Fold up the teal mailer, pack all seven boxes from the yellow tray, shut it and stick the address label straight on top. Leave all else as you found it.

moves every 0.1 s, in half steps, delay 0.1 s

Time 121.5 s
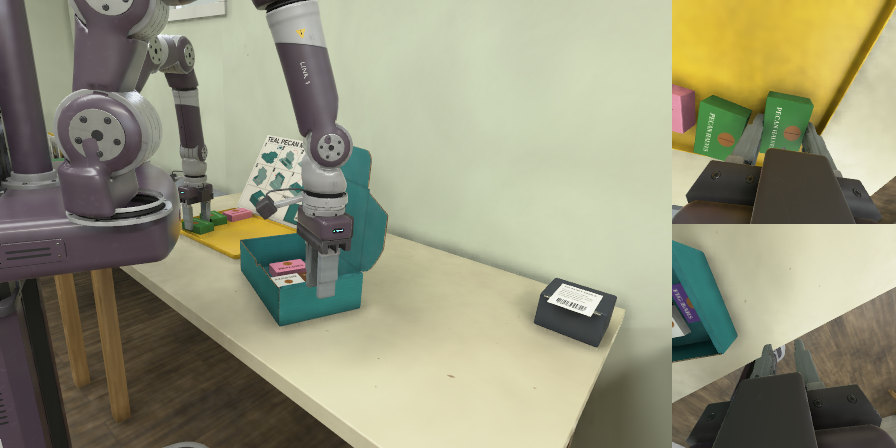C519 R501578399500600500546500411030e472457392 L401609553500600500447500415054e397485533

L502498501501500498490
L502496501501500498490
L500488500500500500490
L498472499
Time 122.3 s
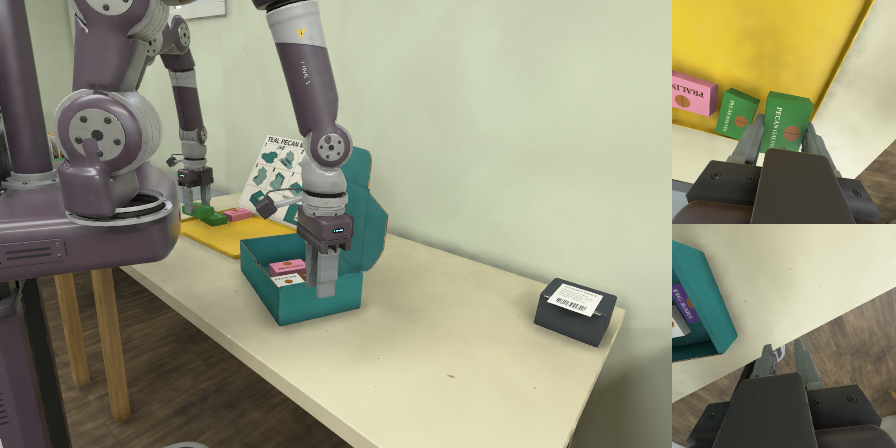C519 R501578399500600500546500411030e473457392 L403594552500600501448501415053e397474527

L574454419497478501500
L586470407498474499500
L592484401498472499500
L591494398498472499500
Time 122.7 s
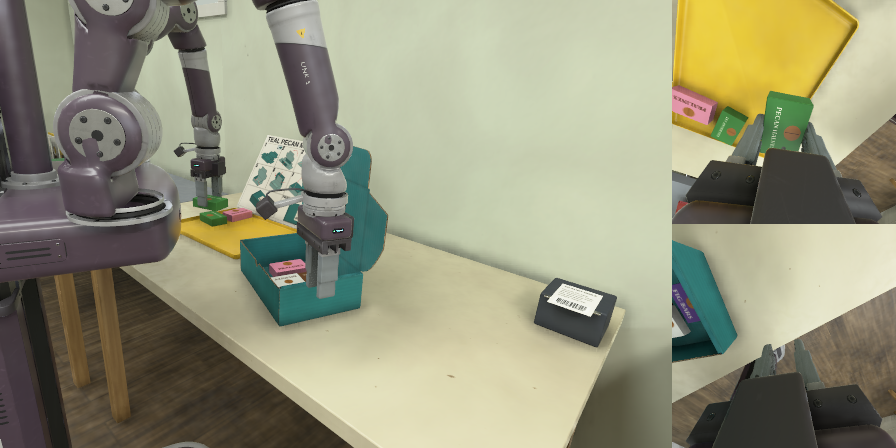C519 R501578398500600500546500411030e472457392 L419584534499600501464501407053e406462513

L591500398496472498500
L593500399497470496500
L593500397497470496500
L592498397497472496500
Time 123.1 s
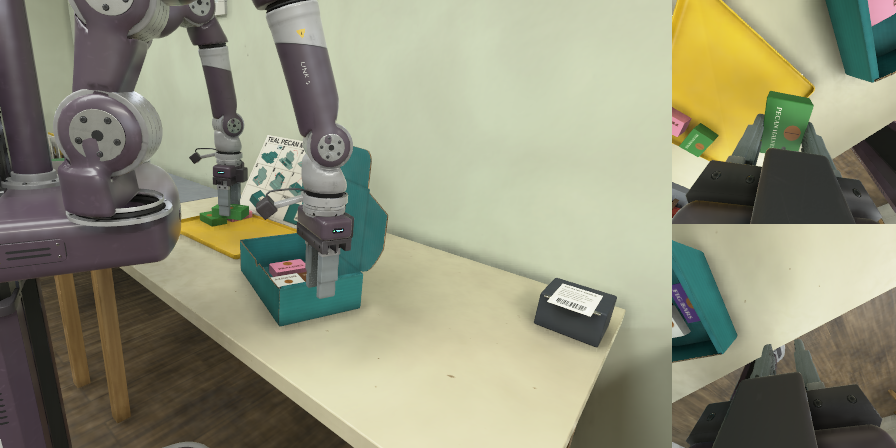C519 R501578398500600500546500411030e472457392 L438584513499600501485501401053e420460500

L592498397496472498500
L591500398496470498500
L591500398496470498500
L592498397497472496500
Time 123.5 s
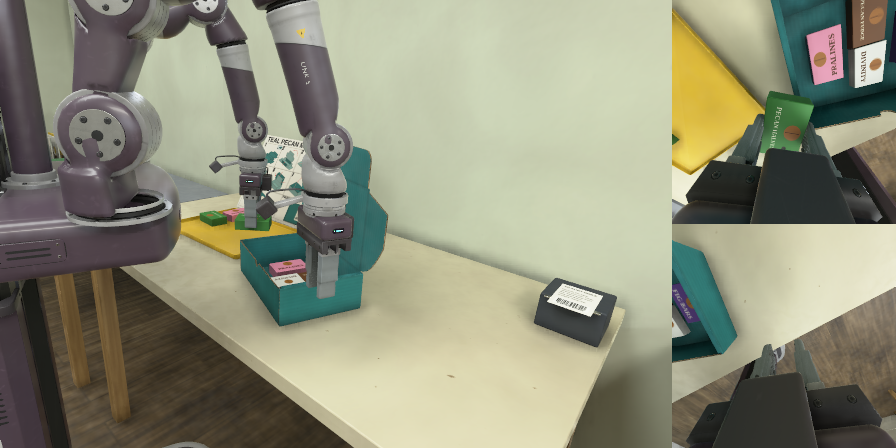C519 R501578398500600500546500411030e472457392 L457584492499600501506501400053e432461485

L593498397497472496500
L593498399498470499500
L593498399498470499500
L592500397497470496500
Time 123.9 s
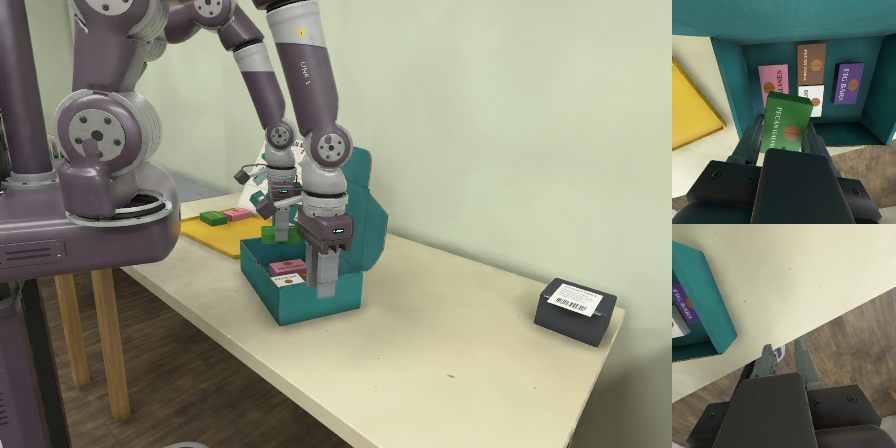C519 R501578398500600500546500411030e472457392 L477584471499600501528502404053e442465471

L592500397497472496500
L585498405496474498500
L554498440498482499500
hold
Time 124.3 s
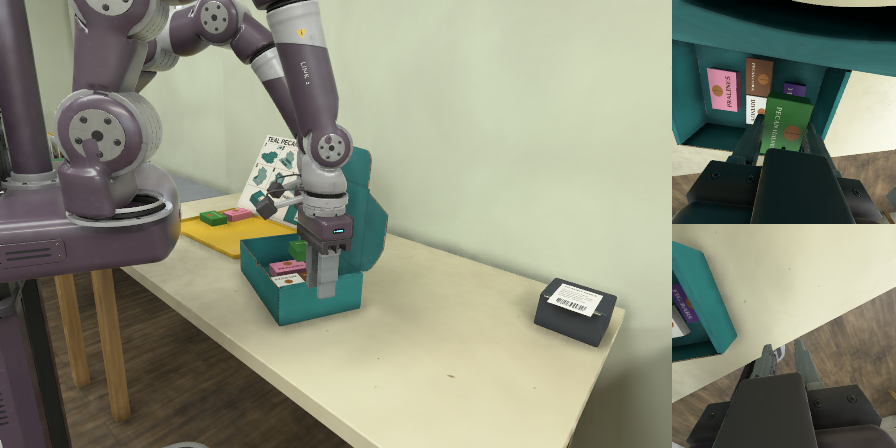C519 R501578398500600500546500411030e472457392 L495584451499600501546501411053e450473459

hold
hold
L497554496
L497604494
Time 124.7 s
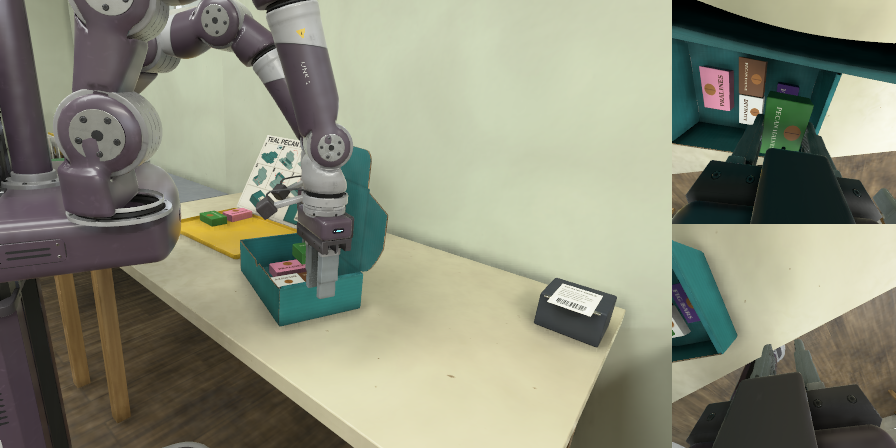C519 R501578398500600500546500411030e472457392 L496585450500600500547500412053e451475458

L496594495
L498552499
L497524501
L497514501499500497515
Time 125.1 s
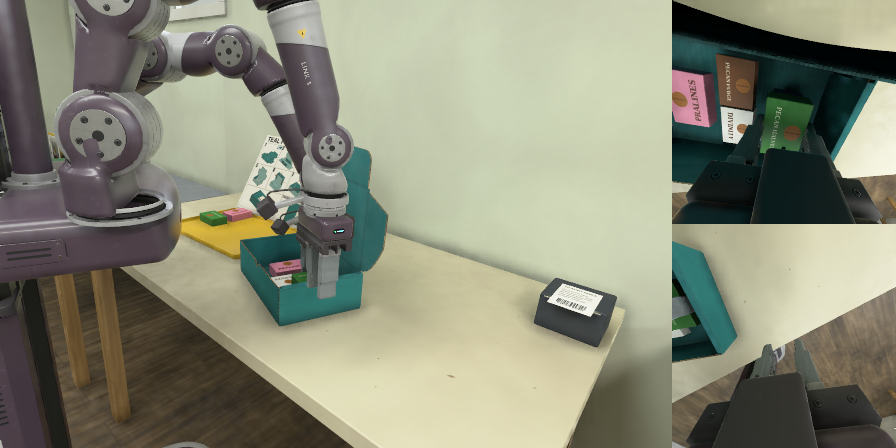C519 R501578398500600500546500411030e472457392 L496602449500600500547501412053e456487456

L497506501500500500509
L497500501500500500500
hold
L498498499
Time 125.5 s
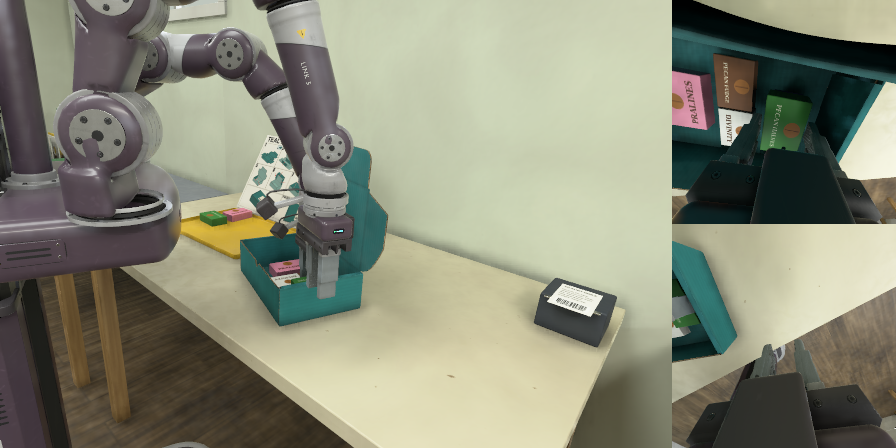C519 R501578398500600500546500411030e472457392 L496603449500600500547500412062e457488456

L500496500
L500490500
L497476501
L496460503
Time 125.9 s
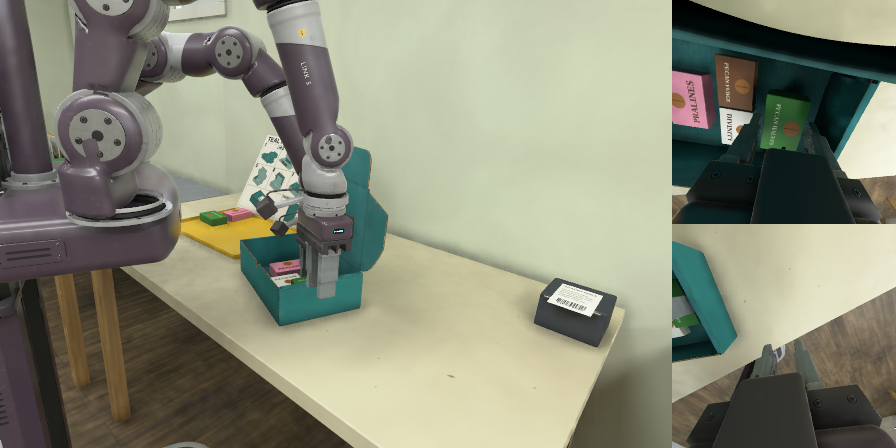C519 R501578398500600500546500411030e472457392 L496601449500600500547500412062e456487456

L487438516500498500500
L475428535500496500500
L453452570500494500500
L433482603499490502500
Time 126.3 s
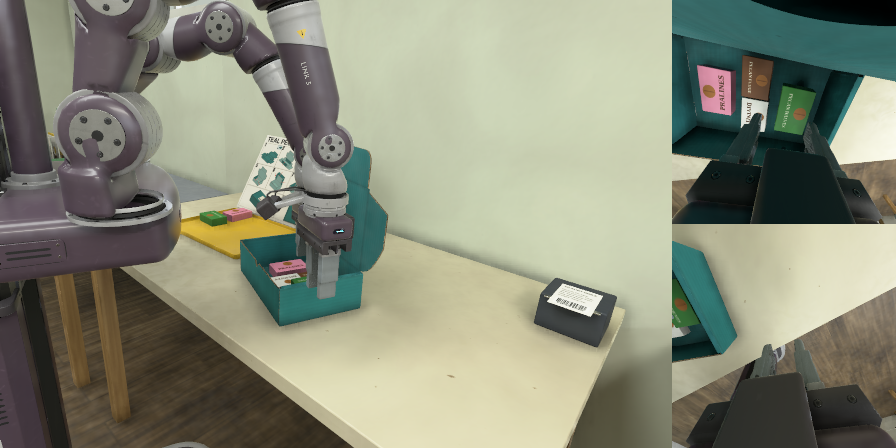C519 R501578398500600500546501411030e473457392 L492589454501600500549499413062e451477459

L425498619501488503500
L424500621501488503500
L426500622502488501500
L428500622502488501500
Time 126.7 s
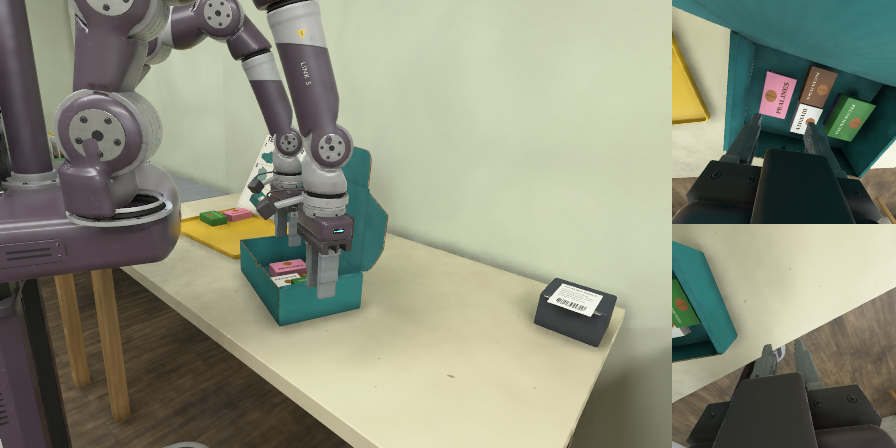C519 R501578398500600500546501411030e473457392 L477588479501600499556499417062e445469474

L429500623502488501500
L431500624502490501500
L430502626504490502500
L430500626504490502500
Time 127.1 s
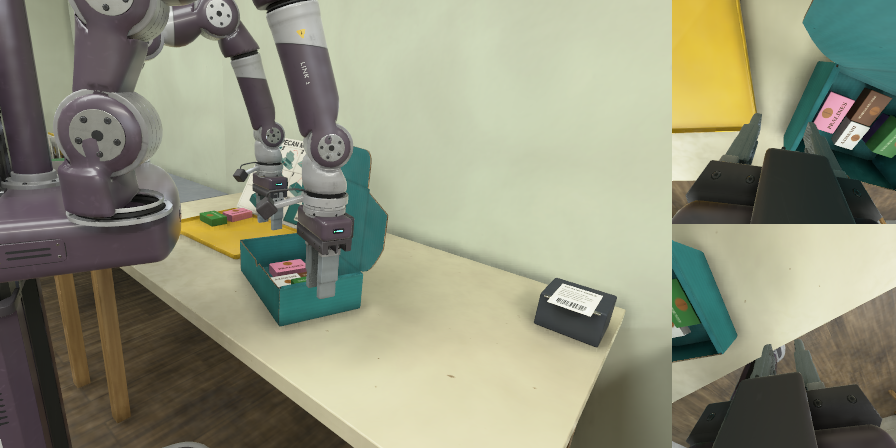C519 R501578398500600500546500411030e473457392 L463588505501600499562498422062e437467491

L433500625501490503500
L435500626501488503500
L436500629504488502500
L437500630504490502500
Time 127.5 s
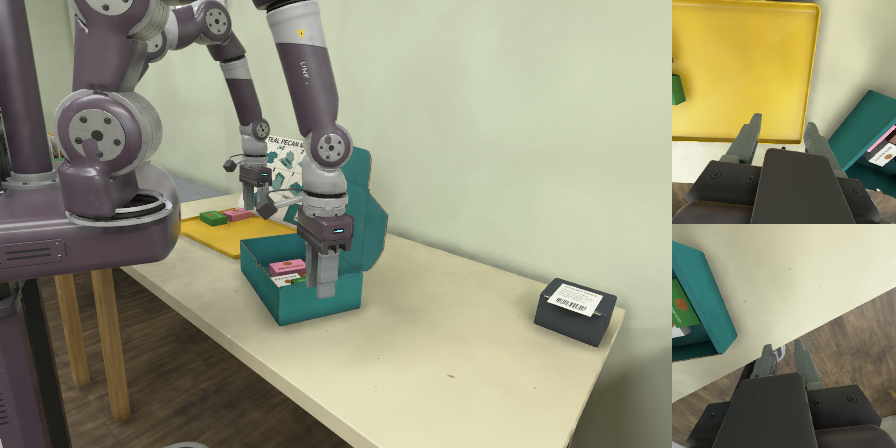C519 R501578398500600500546500411030e472457392 L449588532501600499568498427062e427468508

L437500630504490502500
L437500630504490502500
L437500630504492502500
L440500629502492501509
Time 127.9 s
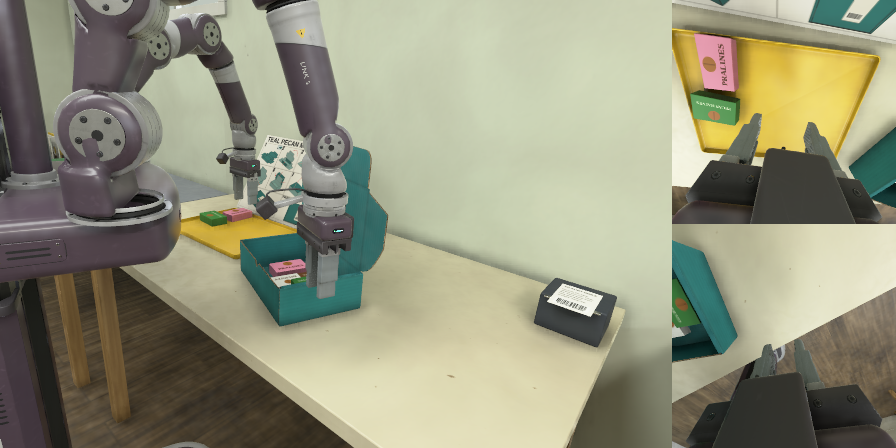C519 R501578398500600500546500411030e472457392 L436588559501600499573499431062e418473522

L442498630502490501500
L444498622504490502500
L463500576
L485500528
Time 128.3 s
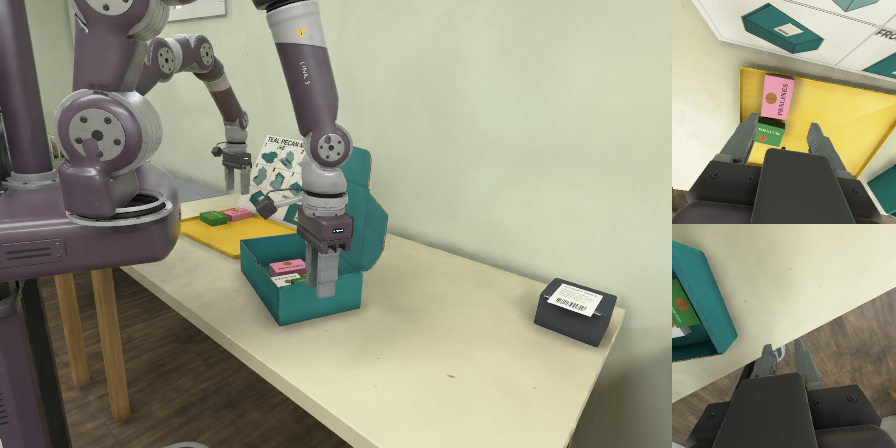C519 R501578399500600500546500411030e472457392 L425588585500600499577499436071e409484535

L498500504
hold
hold
hold
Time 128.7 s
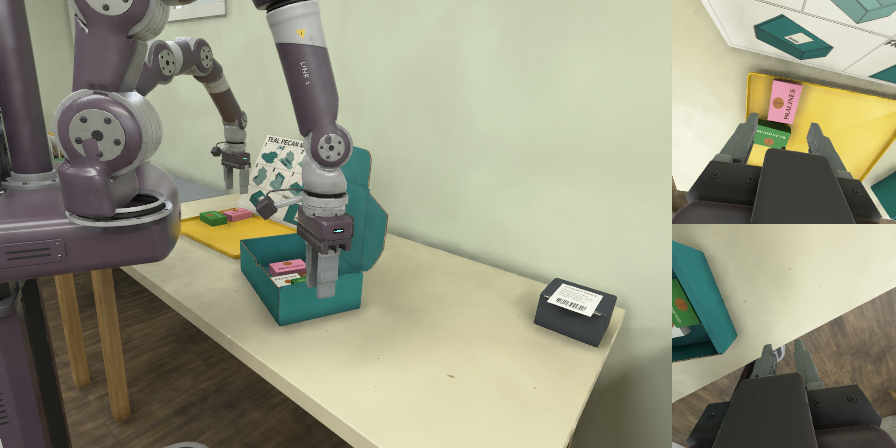C519 R501578398500600500546500411030e472457392 L424588586500600500577500436071e408485536

L500554500
L501604503500502500500
L501602503
L500568500
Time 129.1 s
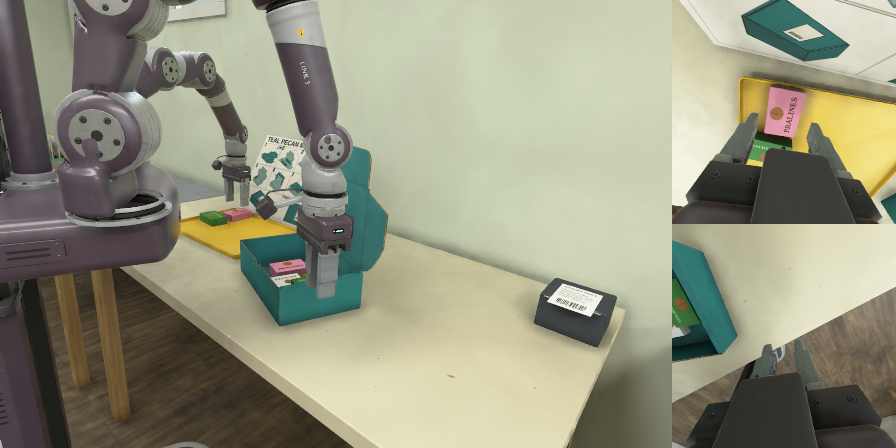C519 R501578399500600500546500411030e472457392 L425602587500600499576500435071e409494539

L499536497
L499518497
hold
L500502500500500500460
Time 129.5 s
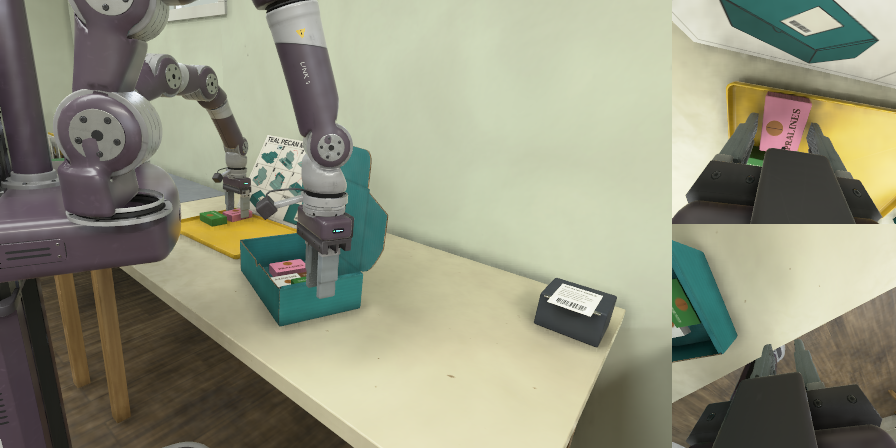C519 R501578398500600500546500411030e472457392 L425609587500600500576500435071e410502541

L500498500500500500460
L498498499500500500460
L498498499500500500490
L500498500500500500490
L500498500500500500490
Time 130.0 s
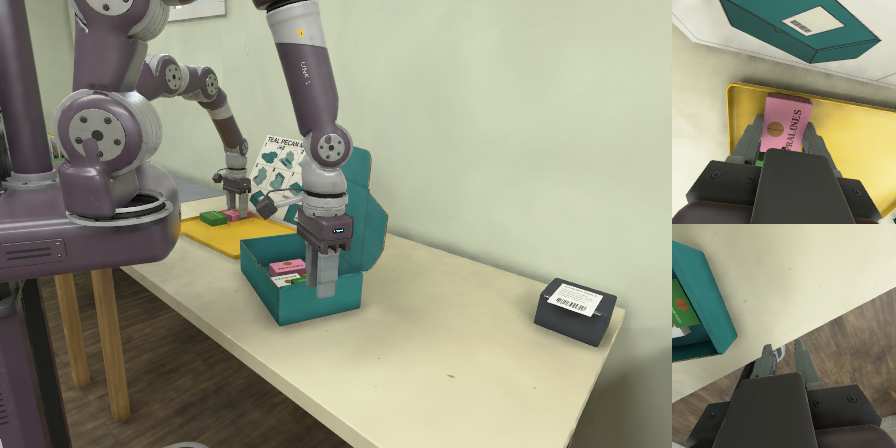C519 R501578399500600500546500411030e472457392 L425609587500600500576500435054e410502541

L501496498
L499486497
L499470497
L500436496
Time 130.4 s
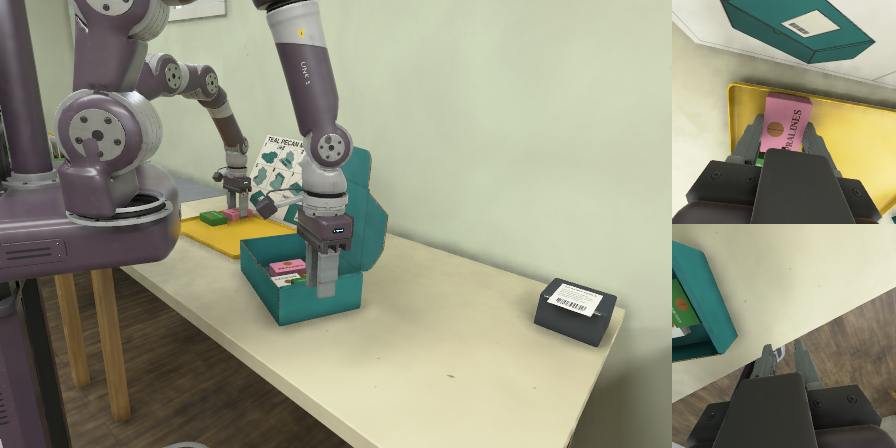C519 R501578399500600500546500411030e472457392 L425607587500600500576500435054e410501541

L503404490
L516408461500502500500
L529430427500506500500
L540452401497508501500
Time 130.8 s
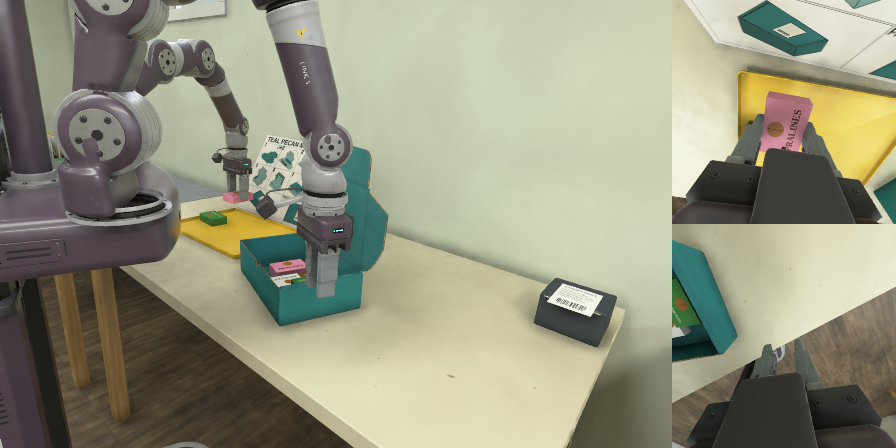C519 R501578399500600500546500411030e473457392 L427591581500600501576501435054e410486536

L547464387497508501500
L551480380498508499500
L553492376496508498500
L553498376496510500500
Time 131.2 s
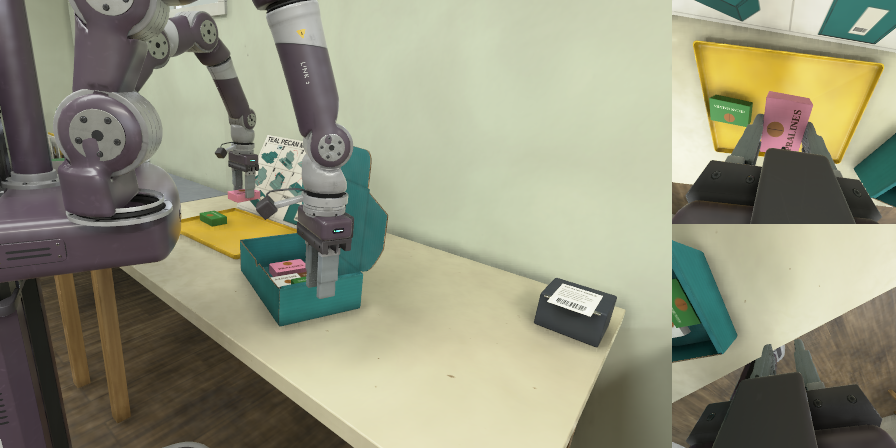C519 R501578398500600500546500411030e473457392 L437584558500600502572501430054e416472522

L554500377497510501500
L556500378498510499500
L557500376498510499500
L559500377496510498500
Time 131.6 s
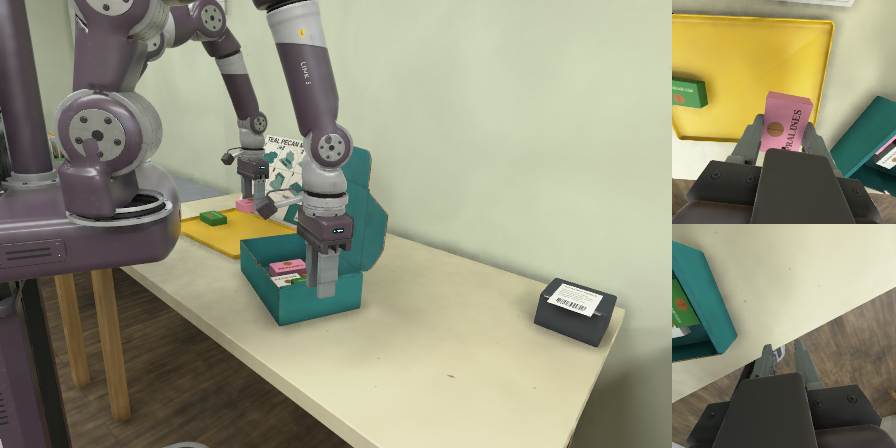C519 R501578398500600500546500411030e472457392 L449584532499600501566501425054e424466509

L560498380496510498500
L560498380498512499500
L562500381498512499500
L563500382496512498500
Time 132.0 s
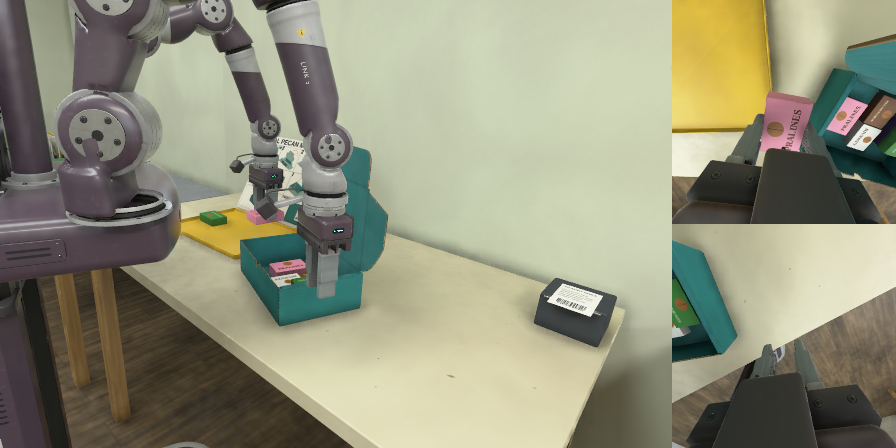C519 R501578398500600500546500411030e472457392 L462584507499600502560502420054e433464494

L565500383496512498500
L567500384498512499500
L567498384498512499500
L570498386496512498500
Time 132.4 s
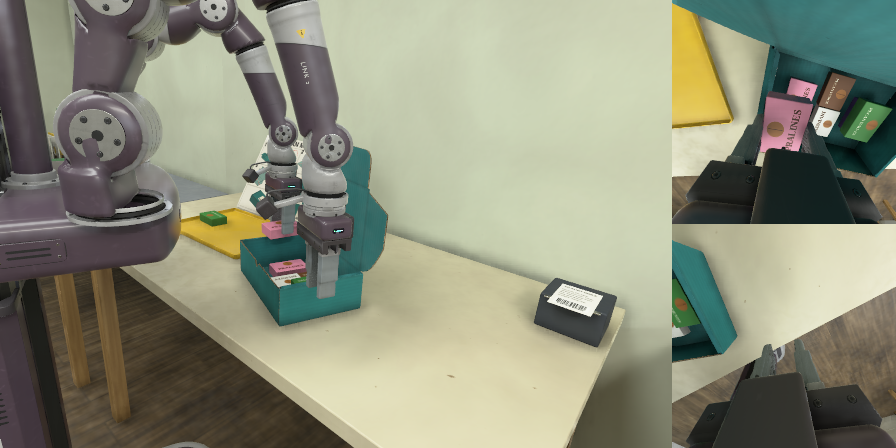C519 R501578398500600500546500411030e472457392 L476584482499600502553502415054e440466479

L566498394496512498500
L541500433
L513500475
L501498498498500499500
